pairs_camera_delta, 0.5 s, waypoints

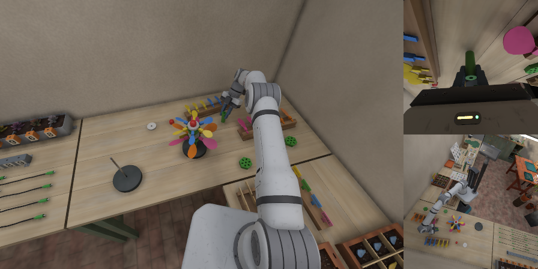R 126 -110 995, -36 80 48, 70 57 -43, 24. Base. Head 11 53. Camera 801, 0 -60 -80

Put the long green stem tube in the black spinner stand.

position x=-15 y=-69 z=-109 rotation rx=+0.2 ry=-0.8 rz=-1.2 grip=-8 | base forward=+0 left=+0 turn_left=+0.0
